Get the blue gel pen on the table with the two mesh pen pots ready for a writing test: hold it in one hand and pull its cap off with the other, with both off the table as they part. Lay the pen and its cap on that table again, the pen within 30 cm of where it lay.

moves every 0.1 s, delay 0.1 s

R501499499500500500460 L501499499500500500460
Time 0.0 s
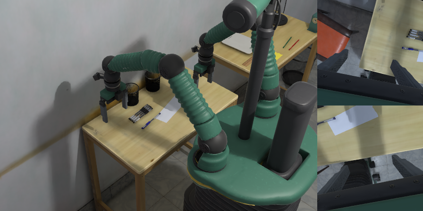C541 R554813643500600500565500576110e596694600 L452804583500600500566500576110e512707541

R499499499500498500460 L501499500500502500460
R495500500500495500460 L502500501500505500460
R489502500501490501460 L502503503501509501460
R483504499501486501460 L503506504501514501460
R477506499501483501472 L504507506501517501472
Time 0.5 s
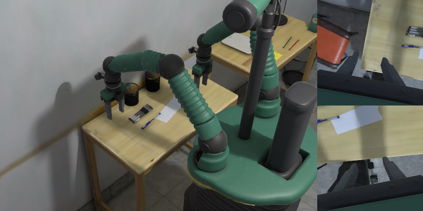C541 R549814643500600501555500584050e594695602 L452806584499600501575500566044e511707541

R472508499500482501500 L504509507501518501500
R470509499500481502500 L505511507501518501500
R471509499501482502500 L505511507501517500500
R471509499501482502500 L505510507501517500500
R471510499501482502500 L505510507502518501500
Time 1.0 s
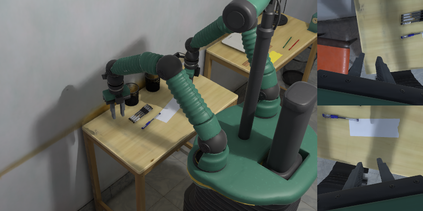C541 R533819643498600501523500597037e584700608 L454812589499600502592500538031e509709541

R471511499500482502500 L505510507502518501500
R472511499500482502500 L505511506501517500500
R473512499500482502500 L505511506501517500500
R473513499500482502500 L505511507501518501500
R473514499500482502500 L505511506502518501500
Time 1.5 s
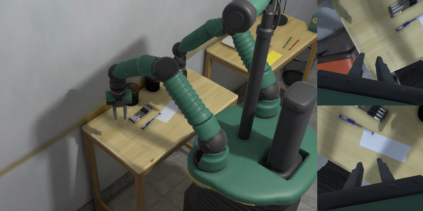C541 R518827642495600499489501599037e574708614 L456819592500600505600500505031e506711542

R474515499500482502500 L505511506502517500500
R475517499500482502500 L504511505501517500500
R476519499500482502500 L504512506501518500500
R477520499500482502500 L504512505501518500500
R479521499500482502500 L504512505502517499500
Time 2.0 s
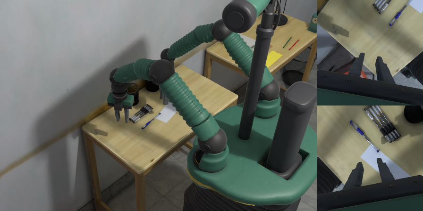C541 R504837642494600496456501590037e565720621 L458826596502600507596500472031e502715542

R483524498500482502500 L504512504502517499500
R486526499500482502500 L503512503501517500500
R490524499499482502500 L503511502501518500500
R495520499499483502500 L503509501501518500500
R499514499500485502500 L502506500501515499500
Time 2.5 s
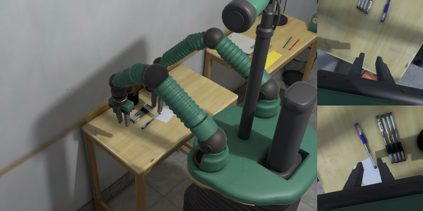C541 R497849641494600493431501573037e560731626 L459832597505600508584500445031e498719542

R500508500500489501500 L501503499501510500500
R501504499500494501500 L502501500501506500500
hold
hold
R501498500 L501498499
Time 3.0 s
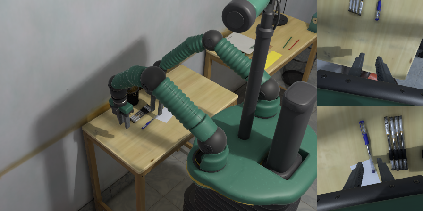C541 R497853641493599492422500562037e559735628 L460834598507599508575500434031e496721542

hold
hold
hold
R502497499 L502497499
hold
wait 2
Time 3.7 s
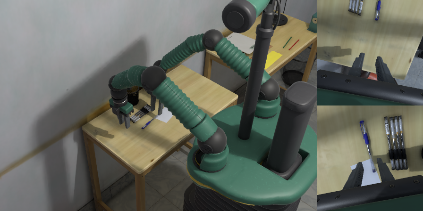C541 R497853641493599492422500562037e559734628 L460834597507599508575500434031e496721541

R501500500500500500494
R501505501
R500511502
R500516502
R500518501
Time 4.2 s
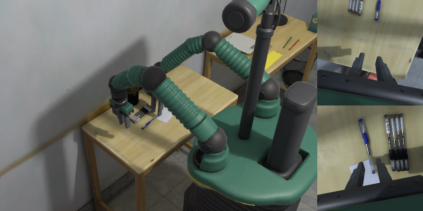C541 R497858642494599492422500562031e558738629 L460834597507599508575500434031e496721541

R501514500
R501508500
R500502500
hold
R501499499
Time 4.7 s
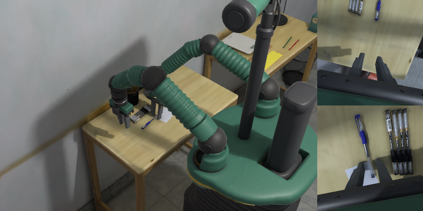C541 R496862642493599492422500562031e557741630 L460834597507599508575500434031e496721541

R501499499500500500470
hold
R501499500
hold
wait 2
R501493499 L502500501
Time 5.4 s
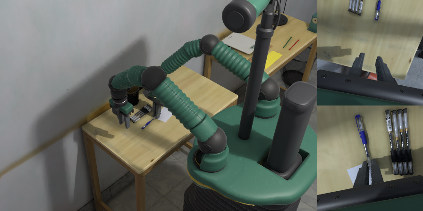C541 R497862642494599492422500562009e556741630 L460834597507599508575500434031e496721541

R499487497 L503502503
R493477490500501500500 L505506506
R487472482 L508509508
R482474475500501500500 L509511508
R480480472500501500500 L509511508
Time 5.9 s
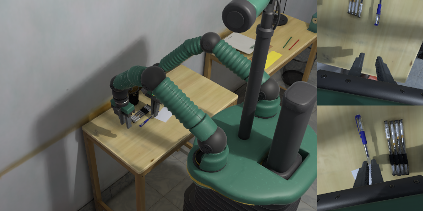C541 R492853637493599492423500563009e556735625 L462837600507599508575500434031e496723544

R480486473500502500500 L508510508
R482490476 L507508507
R487494483500501500500 L505505505
R493496489 L504502504
R497497495
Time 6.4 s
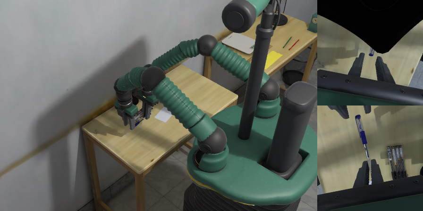C541 R483848625494600492424500565009e552735618 L465842604507599508575500434031e496726548

hold
hold
R502499500
hold
L501500500
L502505500
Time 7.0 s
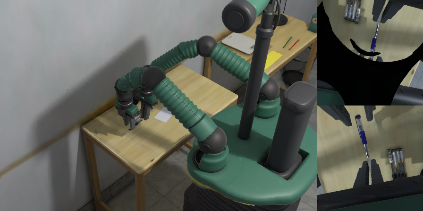C541 R483847624493599492424500565009e552735617 L465843604507599508575500434031e496726548

L504510501
L504510501499499500500
L503508501
L502504500
hold
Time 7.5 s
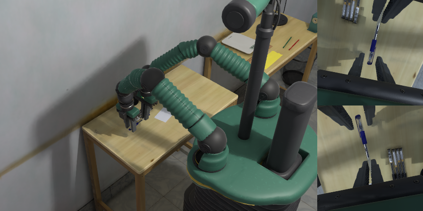C541 R483847624493599492424500565009e552735617 L466848605507599507576499435031e495729550

hold
L501498500501500501470
hold
L501498499500500500500
hold
